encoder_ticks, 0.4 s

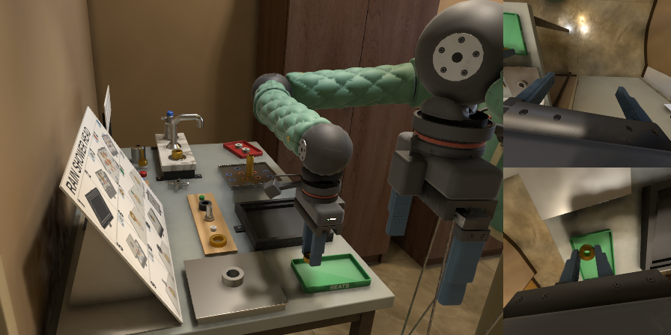R joints 83 11 -88 108 83 -93 -93, 594 195 64, 0 0 -100, 16 -99 1, 26. L joints 96 82 -79 125 -80 104 -136, 560 469 252, 0 0 -100, 0 100 0, 110. Torso joints 625. Base. Camera 784 811 493, -10 -92 -38, -99 9 5
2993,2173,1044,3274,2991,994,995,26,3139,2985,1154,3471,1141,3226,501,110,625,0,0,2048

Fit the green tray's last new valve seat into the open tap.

3037,2193,1080,3283,3048,966,988,0,3141,2983,1156,3470,1144,3231,502,110,621,0,0,2048
